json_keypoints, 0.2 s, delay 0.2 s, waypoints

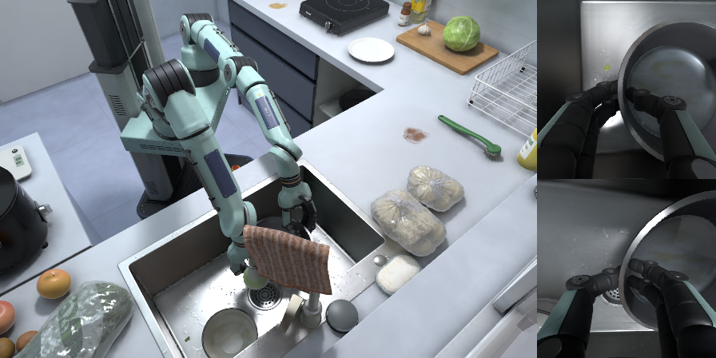R 426 -638 697, 5 6 -100, 68 73 8, 0, tips 0 -10 176, 15 12 177, -15 11 177. L 568 -491 701, 25 -38 -89, -71 -70 9, 0, tips 0 9 175, 15 -11 178, -15 -8 177. Camera 585 -1156 1741, -12 64 -76, 99 15 -2
{"right": {"points": [419.7, -645.1, 816.7, 419.4, -645.6, 696.3, 433.1, -631.1, 697.9], "thumb": [0.0, -10.0, 175.8], "index": [15.2, 12.4, 177.4], "middle": [-15.2, 11.3, 176.9]}, "left": {"points": [537.9, -445.8, 808.2, 561.0, -498.1, 702.3, 575.2, -484.2, 700.4], "thumb": [0.0, 8.8, 175.4], "index": [15.2, -10.6, 177.7], "middle": [-15.2, -7.8, 176.7]}}

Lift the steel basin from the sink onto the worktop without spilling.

{"right": {"points": [419.3, -644.7, 848.5, 418.6, -645.7, 728.1, 432.5, -631.4, 729.6], "thumb": [0.0, 15.8, 160.9], "index": [15.2, -8.8, 168.0], "middle": [-15.2, -7.4, 168.1]}, "left": {"points": [537.9, -445.4, 841.8, 560.8, -498.1, 736.0, 575.2, -484.4, 734.2], "thumb": [0.0, -15.8, 161.5], "index": [15.2, 10.9, 167.4], "middle": [-15.2, 10.7, 167.6]}}
